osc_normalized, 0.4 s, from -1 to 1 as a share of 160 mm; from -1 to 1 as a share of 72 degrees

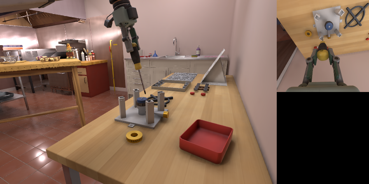R 765 -226 312, 3 -23 -97, 99 -14 6, 32. Base. Camera 239 -508 311, 85 44 -28, 44 -90 -4

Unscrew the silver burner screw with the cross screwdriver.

[0.175, -0.101, -0.075, 0.131, -0.020, -0.355, 0.99, 0.000, 0.000, 0.000]
